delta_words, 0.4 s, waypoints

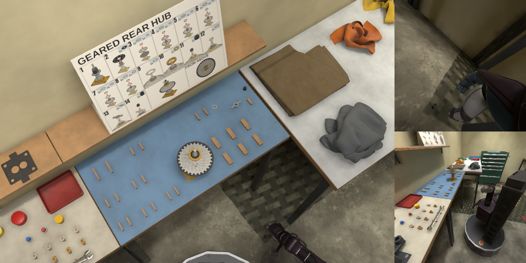R 351 2088 364, 0 100 0, -49 0 87, 41, tips 13 12 104, 20 66 105, 5 66 105, -8 34 56, -18 33 50. Base. Camera 2256, -1 92 40, 100 1 0

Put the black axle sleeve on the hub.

R down 10 close 1t500500501i500500500m500500500r500499500l500500500 B500500499
